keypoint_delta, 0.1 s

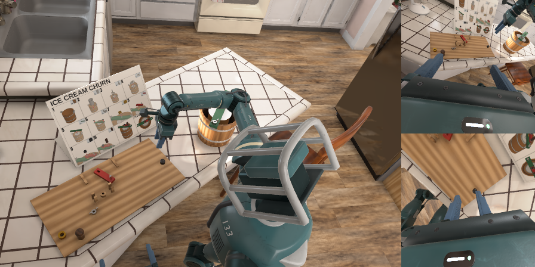R -23 961 782, -18 98 -4, -25 0 97, 35. L -69 851 294, -27 46 85, 93 -9 35, 110. Base. Camera 1150, 11 75 65, 99 -15 0

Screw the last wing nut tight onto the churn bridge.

R457512468503500499494500496 L500500500500500500500500500 B500500500
